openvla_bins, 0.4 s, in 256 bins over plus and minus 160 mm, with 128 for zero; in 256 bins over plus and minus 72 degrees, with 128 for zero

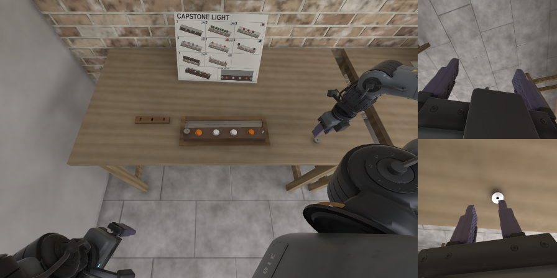R 456 -31 732, 0 45 89, 96 -24 12, 37. L -216 263 413, 0 45 89, 45 -80 40, 94. Base. Head -52 63. Camera 1564, 0 -45 -89

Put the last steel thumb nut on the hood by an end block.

145 133 136 128 121 115 102 128 128 128 128 128 128 255 128 128 128 128 128
